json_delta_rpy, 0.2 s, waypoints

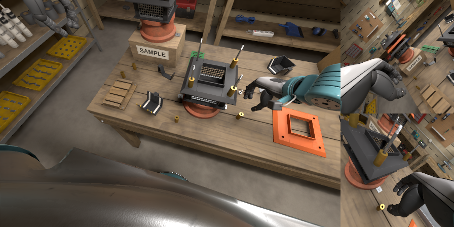R 491 -192 125, -3 0 -100, 94 33 -3, 37, tips 14 21 124, 24 73 125, 6 73 125. L 440 378 321, 10 -1 -99, -99 9 -10, 21, tips 15 -29 125, 24 -65 126, 7 -65 125. Base. Camera 167 18 514, 45 13 -88, 27 -96 0

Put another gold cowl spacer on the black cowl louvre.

{"right": {"position": {"x": 0.9, "y": -7.1, "z": -32.0}, "rotation": {"roll": -0.4, "pitch": 0.2, "yaw": 0.0}, "thumb": {"thumb_x": 0.2, "thumb_y": 0.1, "thumb_z": 0.0}, "index": {"index_x": 0.0, "index_y": -0.1, "index_z": 0.0}, "middle": {"middle_x": 0.0, "middle_y": -0.6, "middle_z": 0.0}}, "left": {"grip": 0.23, "thumb": {"thumb_x": 0.0, "thumb_y": -0.4, "thumb_z": 0.0}, "index": {"index_x": 0.2, "index_y": 0.0, "index_z": 0.0}, "middle": {"middle_x": 0.0, "middle_y": -0.1, "middle_z": 0.0}}, "base": {"forward": 0.2, "left": -0.1, "turn_left": 0.0}}
